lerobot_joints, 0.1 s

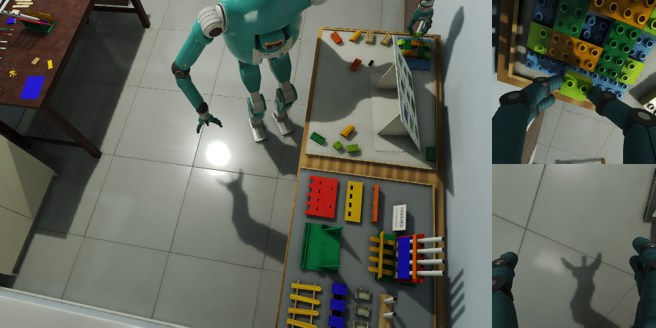R joints 8 44 -59 58 -150 17 131, 73 -418 340, 0 -1 -100, 1 100 -1, 126, tips 0 -75 146, 12 74 147, -12 74 147. L joints 107 128 -122 87 -72 57 -132, 241 710 845, 5 6 -100, -24 -97 -7, 30, tips 0 23 146, 12 -18 150, -12 -30 146. Torso joints 426. Base. Camera 1282 -361 2304, -41 4 -91, 31 95 -10
{"right_j1.pos": 8.4, "right_j2.pos": 43.7, "right_j3.pos": -59.4, "right_j4.pos": 58.4, "right_j5.pos": -149.6, "right_j6.pos": 17.2, "right_j7.pos": 131.5, "right_grip.pos": 100, "right_thumb_x.pos": 0.0, "right_thumb_y.pos": -74.9, "right_thumb_z.pos": 145.6, "right_index_x.pos": 11.5, "right_index_y.pos": 73.7, "right_index_z.pos": 146.7, "right_middle_x.pos": -11.5, "right_middle_y.pos": 73.7, "right_middle_z.pos": 146.7, "left_j1.pos": 106.7, "left_j2.pos": 128.3, "left_j3.pos": -122.5, "left_j4.pos": 87.2, "left_j5.pos": -71.6, "left_j6.pos": 57.3, "left_j7.pos": -131.6, "left_grip.pos": 24, "left_thumb_x.pos": 0.0, "left_thumb_y.pos": 23.0, "left_thumb_z.pos": 145.8, "left_index_x.pos": 11.5, "left_index_y.pos": -18.4, "left_index_z.pos": 150.1, "left_middle_x.pos": -11.5, "left_middle_y.pos": -29.6, "left_middle_z.pos": 146.4, "t1.pos": 426.5, "forward.pos": 0.0, "left.pos": 0.0, "turn_left.pos": 0.0}

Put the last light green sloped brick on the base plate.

{"right_j1.pos": 8.4, "right_j2.pos": 43.7, "right_j3.pos": -59.4, "right_j4.pos": 58.4, "right_j5.pos": -149.6, "right_j6.pos": 17.2, "right_j7.pos": 131.5, "right_grip.pos": 100, "right_thumb_x.pos": 0.0, "right_thumb_y.pos": -74.9, "right_thumb_z.pos": 145.6, "right_index_x.pos": 11.5, "right_index_y.pos": 73.6, "right_index_z.pos": 146.8, "right_middle_x.pos": -11.5, "right_middle_y.pos": 73.6, "right_middle_z.pos": 146.8, "left_j1.pos": 106.9, "left_j2.pos": 128.5, "left_j3.pos": -122.9, "left_j4.pos": 87.1, "left_j5.pos": -70.7, "left_j6.pos": 56.6, "left_j7.pos": -131.3, "left_grip.pos": 12, "left_thumb_x.pos": 0.0, "left_thumb_y.pos": 9.5, "left_thumb_z.pos": 141.5, "left_index_x.pos": 11.5, "left_index_y.pos": 0.8, "left_index_z.pos": 143.9, "left_middle_x.pos": -11.5, "left_middle_y.pos": -29.9, "left_middle_z.pos": 146.5, "t1.pos": 426.5, "forward.pos": 0.1, "left.pos": 0.0, "turn_left.pos": 0.0}
